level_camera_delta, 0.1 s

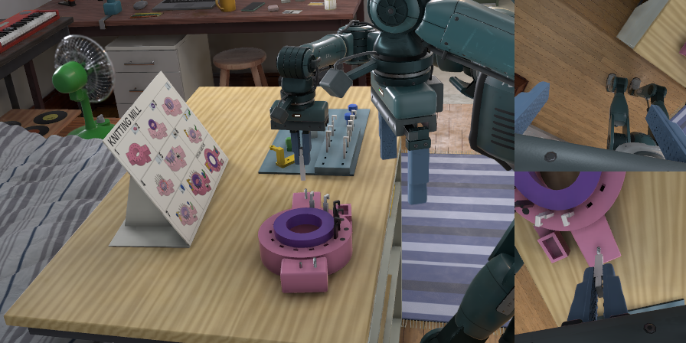R 30 655 1307, -1 100 1, -96 -1 27, 8. L 138 413 766, 0 100 0, -11 0 99, 110. Base. Camera 800, -5 46 89, 100 10 0

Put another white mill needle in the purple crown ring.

R488503458500470500497 L500500500500500500500 B500500500
